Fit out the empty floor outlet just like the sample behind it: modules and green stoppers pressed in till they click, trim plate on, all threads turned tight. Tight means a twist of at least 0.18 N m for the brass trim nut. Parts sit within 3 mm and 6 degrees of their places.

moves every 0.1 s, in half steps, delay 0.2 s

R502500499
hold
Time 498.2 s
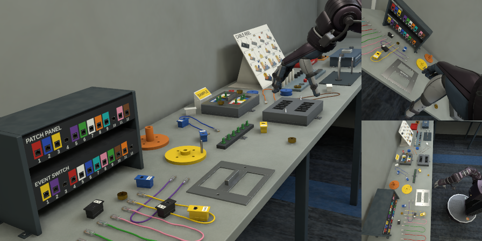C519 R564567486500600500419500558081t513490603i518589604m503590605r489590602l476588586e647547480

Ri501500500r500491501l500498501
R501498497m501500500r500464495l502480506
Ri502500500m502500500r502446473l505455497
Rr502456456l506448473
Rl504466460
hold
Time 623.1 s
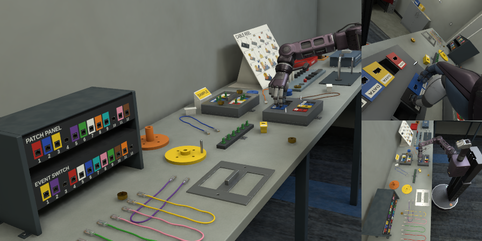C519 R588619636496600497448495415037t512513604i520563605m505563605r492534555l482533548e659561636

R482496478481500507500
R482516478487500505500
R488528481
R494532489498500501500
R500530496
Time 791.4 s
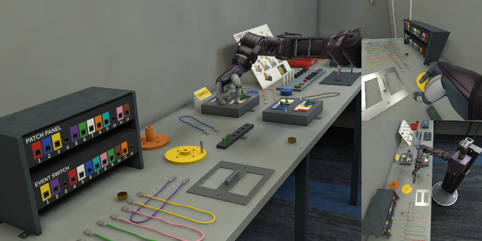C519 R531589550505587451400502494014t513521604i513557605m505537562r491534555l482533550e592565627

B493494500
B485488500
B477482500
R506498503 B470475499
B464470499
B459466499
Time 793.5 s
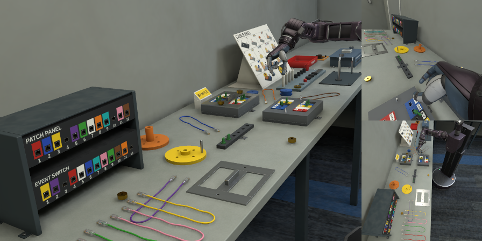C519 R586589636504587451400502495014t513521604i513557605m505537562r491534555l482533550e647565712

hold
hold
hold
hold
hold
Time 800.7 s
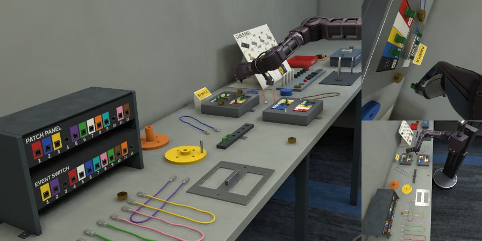C519 R557604688495547588400500494000t513533604i514545605m505537555r492536548l482535544e633558688

B519557464
B521561461
B522564459
B523567456
B523568456
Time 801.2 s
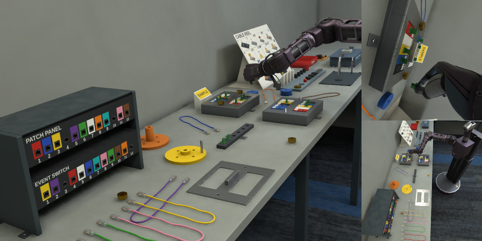C519 R566604677507547588400500507000t513533604i514545605m505537555r492536548l482535544e641558668

B524571454
B524571455
B524571455
B524570455
B523569455
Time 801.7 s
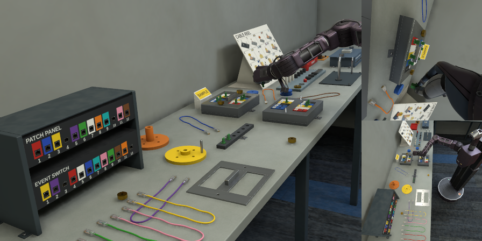C519 R576604662521547586403500524000t513533604i514545605m505537555r492536548l482535544e648558642

B523567456
B522565458
B521562460
B519559462
B518554465
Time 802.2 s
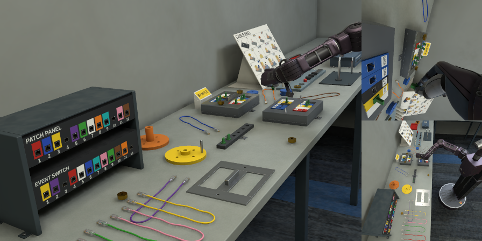C519 R582604647534547581408500539000t513533604i514545605m505537555r492536548l482535544e651558615

B516550469
B515545471
B512539475
B510533479
B508527483
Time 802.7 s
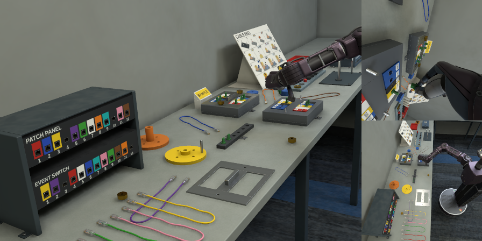C519 R586604635544547577413500550000t513533604i514545605m505537555r492536548l482535544e650558594

B506520487
B504513491
B502506496
R502498499
hold
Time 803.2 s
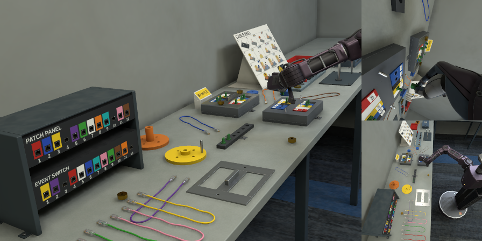C519 R587604630548547574416500554000t513533604i514545605m505537555r492536548l482535544e649558584

hold
hold
hold
hold
hold
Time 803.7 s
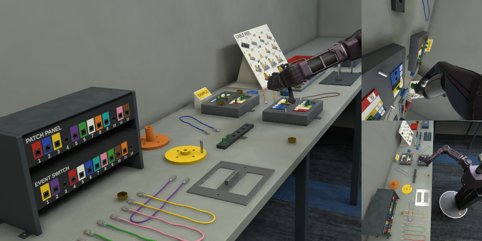C519 R587604630548547574416500554000t513533604i514545605m505537555r492536548l482535544e649558584

R494520497
R487540493501498502500
R487554493
R493550495
R499532498
R501512497
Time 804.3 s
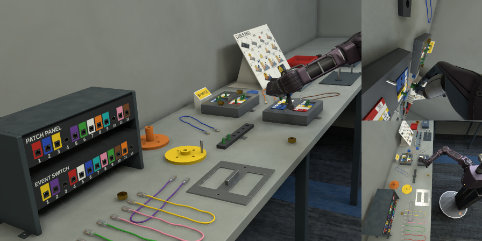C519 R585611629547547575415500553000t513533604i514545605m505537555r492536548l482535544e646561583

hold
hold
hold
R501500497504500503500
R501502497506500508500
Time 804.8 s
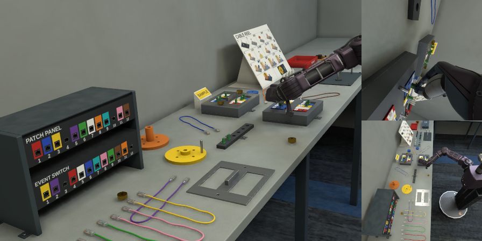C519 R585615629547547575415500553000t513533604i514545605m505537555r492536548l482535544e645563583

R499504498507500510500
R499502498507500510500
hold
R501500497
hold
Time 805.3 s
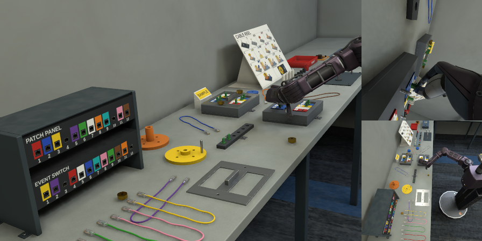C519 R585616629544546577416492553000t513533604i514545605m505537555r492536548l482535544e645564583

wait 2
R502498499499500503500
hold
R502500499
R501502497
R501502497
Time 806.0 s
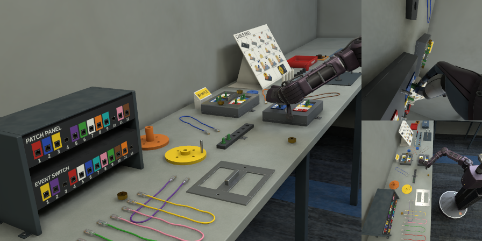C519 R585616630543547577416491553000t513533604i514545605m505537555r492536548l482535544e645564583

R501504497
R501504497
R501504497
R501502497
hold
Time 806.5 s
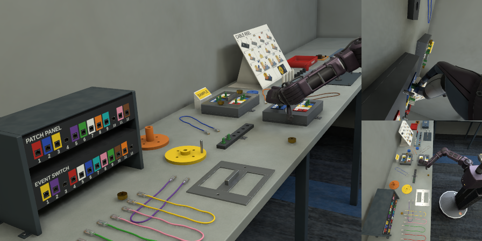C519 R585617630543547577416491553000t513533604i514545605m505537555r492536548l482535544e645565583

hold
hold
R501502497t501504499i501497499
R501504497t500499500i500499500
Rt500498500i500502500
Rt500496500i499504500
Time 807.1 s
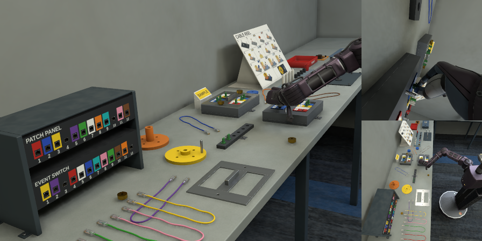C519 R585618629543547577416491553000t513532604i514545605m505537555r492536548l482535544e645565582

R501492497t500490500i499511500m500500502r500500501l500500501
R500484496i499511500m500501503l500499503
R499472494m500500504r500499505
R498464492i500503500m500501503r500499504l501498504
R496462493m500500502r500500503e504480503
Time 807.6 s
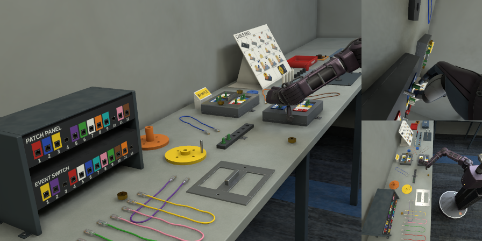C519 R585617629543547577416491553011t513523605i513556605m505538557r492535549l481534545e645565583

R495464491m500500502r500500502l501499502e501480502
R499476494l500500502
Rm500500502r500500502
hold
Rm500500501r500500501
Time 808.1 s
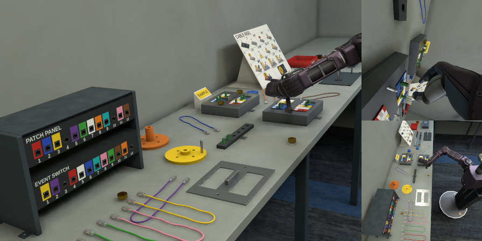C519 R584610628543547577416491553014t513521604i513558606m505537560r492535554l482533549e646561583

Rr500499501
R499498498495498503500m500499501
R502494499484498508500
R504492503470498516500
R506492503457498522500
R505492506447498528500
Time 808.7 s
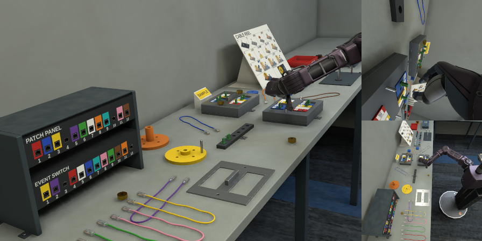C519 R584609628541553574415492553013t513521604i513557606m505537562r492534555l482533550e648561583

R506492508438498532500
R507492510434498534500
R509494509434496534500
R507494510436496533500
R507498510442498531500
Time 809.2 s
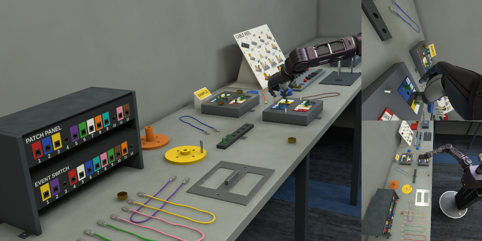C519 R585609629522589539416497554013t513521604i513557606m505537562r492534555l482533550e659558585

R505504506452498525500
R504514503468498517500e501502502
R502514499483500511500
hold
R501502497
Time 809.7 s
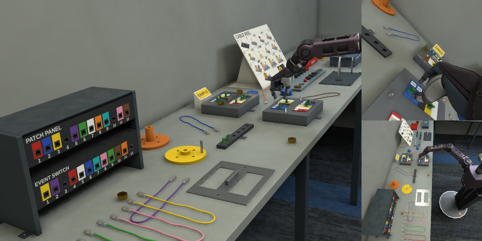C519 R585611630501600502415500553013t513521604i513557606m505537562r492534555l482533550e663558585

hold
hold
R500512496t500505500i500495500
R500526496499500498500
R501532497t500505500i500494500
R501526497t499504500i500494500
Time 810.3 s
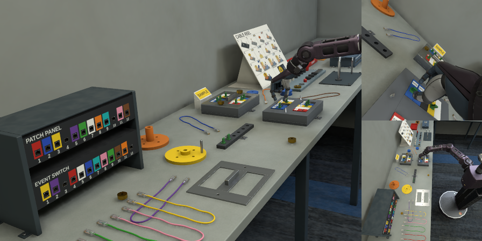C519 R585613630500600500415500553010t513523605i513555606m505537562r492534555l482533550e663559585

R501514497t499504500i500494500
R501504497t500504500i501494500
Rt500505500i501494500
Rt500505500i501494499
Rt500505500i500498499
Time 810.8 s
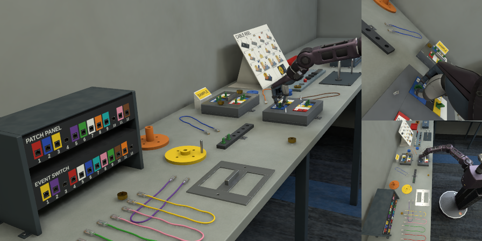C519 R586618630500600500415500553000t512530605i513547606m505537562r492534555l482533550e662560585

hold
Rt501504498i501492498
Rt501507497i502488496m500500497r500500497l501500498
hold
hold
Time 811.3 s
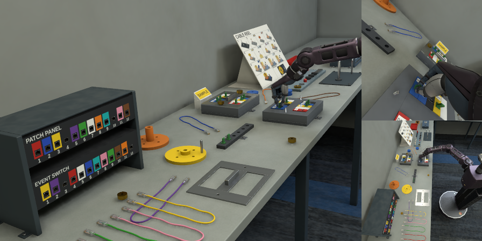C519 R586618630500600500415500553000t513533605i513546606m505537562r492534555l482533550e662560585

Rt501508497i502491497m500500497r500500498l500500498
R504500495t502517494i503485494r500500498l500500498
R503502496t503526488i505476488m500500497r500500498
R502508495t504530484i506472483m500500497r500500498l500500498
R503514496r500500498
R504522495m500500498r500500498l500501498
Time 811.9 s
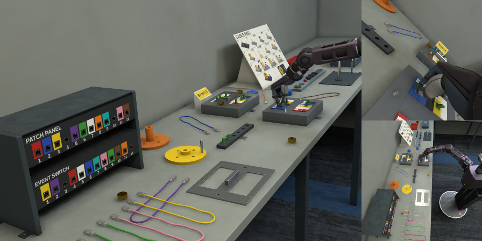C519 R585618631500600500415500553000t513533604i514543605m505537557r492534551l482533546e662560585

R503530496t504528486i506471483m500501498r500501498
R503532496
hold
R502524499r499501499l500501499
R502510499
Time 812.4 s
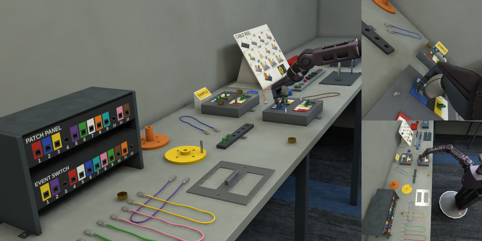C519 R585619630498600501416498554000t512534604i514544606m505537553r492534548l482534544e661561585

R502500499
R501494497
R503492496
hold
hold
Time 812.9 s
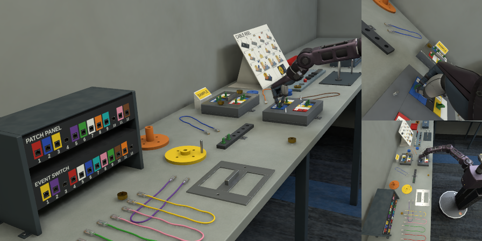C519 R585618631500600500415500553000t512534604i514544606m505538553r491535547l482535543e662561585

hold
hold
R501502497
R503508496
R503516496
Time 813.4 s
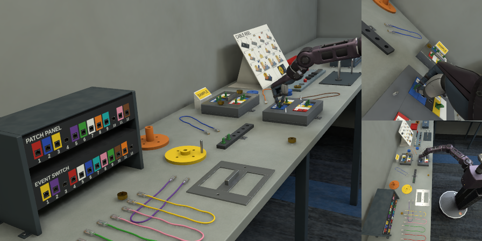C519 R585618630500600500415500553000t512534604i514544606m505538553r491535547l482535543e662561585

R503520496
R503526496
R501532497
R501534497
hold
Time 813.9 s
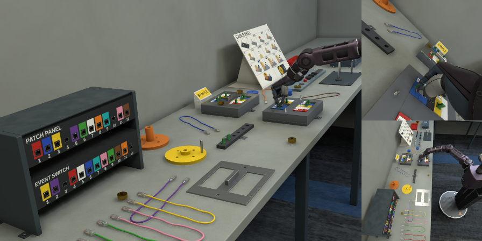C519 R585619630499600500416499554000t512535604i514544606m505538553r491535547l482535543e662561585

hold
R502518499
R501504497
R501496497
R501492497
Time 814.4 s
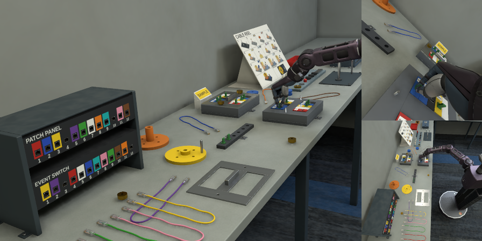C519 R585619630498600500416498553000t512535604i514545606m505538553r491535547l482535543e662562585

R501490497
hold
hold
R502494495t503521490i505476488r500501499
R502496495t501508497i501492497r500501500
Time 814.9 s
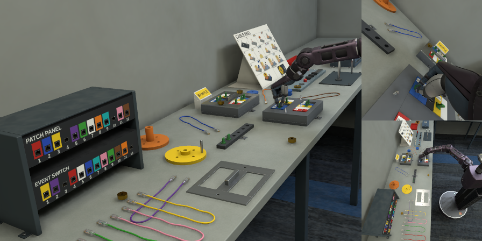C519 R585618630500600500415500553000t512534604i514544606m505538553r491535547l482535543e662561585

R503494496t500499500i500501500r500499500
R501488497t500497500i500503500r500499500
R501470497t500495500i500504500
R495454491t500487500i499513499m500500502r500500503l500500501
R474458468t500489500i499511499m500499506r500499503l500498505
R446472440t500493500i499507499m500499504r500499506
R421488417l500499502
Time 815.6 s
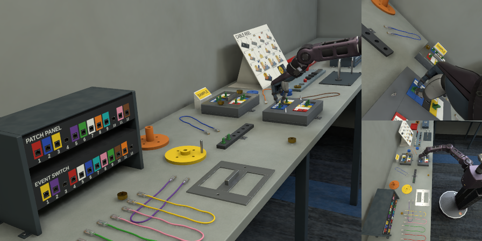C519 R585613630500600500415500553003t512528604i513550606m505538553r491535548l482535543e663560585

R405496405502498499500m500499503l501500501
R402500398r500500502l501500501
R400500394m500499503
R401500396m500500502r500500502l500500501
R401502396l500500502
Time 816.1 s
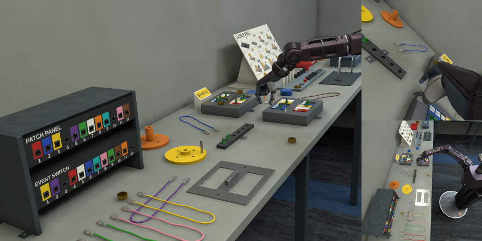C519 R567610612501600501415500553013t512521604i513558605m506536560r492534554l482533548e652559584

R401504396
R404510399500498500500m500501501
R414522409e407486452
R429536424e425492451
R454540452e445506463
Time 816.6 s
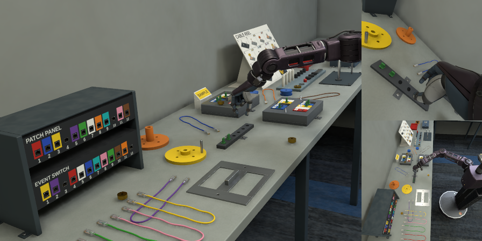C519 R542611587501600500415501552013t512521604i513558605m506536561r492534556l482533550e629560577

R480544474
R496528493
R501512497
hold
hold
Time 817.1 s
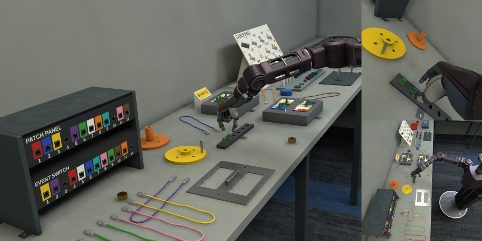C519 R531620577501600500415501552014t512521604i513558605m506536562r492534556l482533550e617561569

hold
R502510499t500505500i500496500
R503522501499502503500
R502528499i500496500
R500524500t500504500i500496500
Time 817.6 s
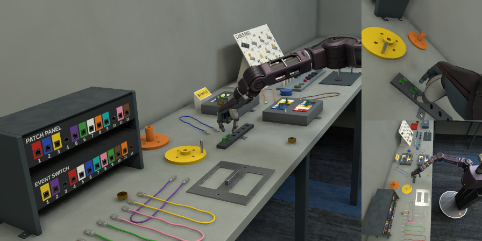C519 R531621577501600500415501552012t512522604i513557605m506536562r492534556l482533550e617562569

R501514497t500504500i500496500
Rt500504500i500496500
Rt500504500i500496500
Rt500504500i500496500
Rt500504500i500495500
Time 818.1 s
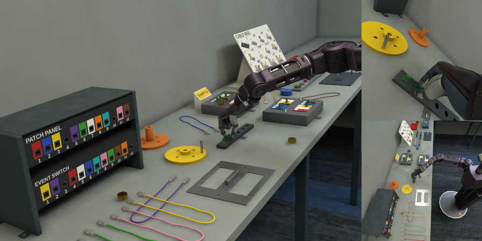C519 R531626577500600500415500553002t512529604i513551605m506536562r492534556l482533550e617565569

Rt500504500i500495500
Rt500505500i501495500
R501494497t501503499i501496499r500500499
R501476497t501508497i501492497m500500498r500500498l500500498
R502452499i501492497m500500497r500500497l501500498
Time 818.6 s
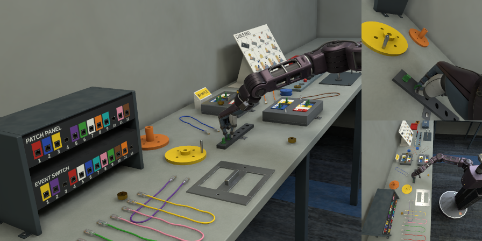C519 R531626577500600500415500553000t512533605i513546606m506536562r492534556l482533550e617565569

R503420501t501513496i501492497
R511406508500502500500t501512497m500500497r500500498l501500498
R541430540500504500500i501494498m500500497r500500498
R575468574501504502500
R596494597501504502500m500500497r500500498l500500498
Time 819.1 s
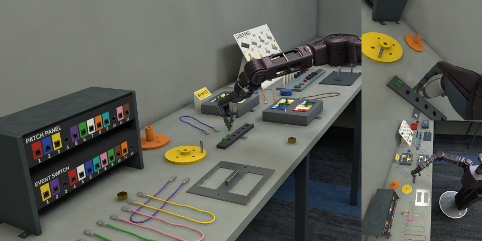C519 R532613578500600500415500553000t512531605i514543605m506536559r492533553l483533548e619559571

R600500601501506502500
R599500599501506502500
R599498599501506502500t502512496m500501499r500501498l500501499
R598498597503506501500
R599500599503506501500
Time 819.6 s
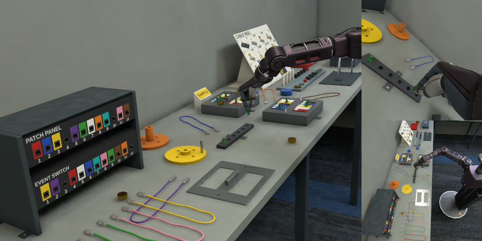C519 R553609599498600501418498557000t512532605i514543605m506537555r492533550l482533545e641558582

R600500601501506502500
R598502600501506502500
R590506590501506502500
R577510577503504501500e536492504
R552520552503504501500e519492501
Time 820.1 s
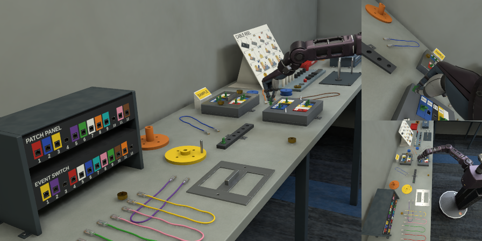C519 R577610624496600502421496561000t512532605i514544606m506537554r492534549l482534545e660559585

R528526528
R511524508
hold
hold
Rt503512496r500501499l500501499
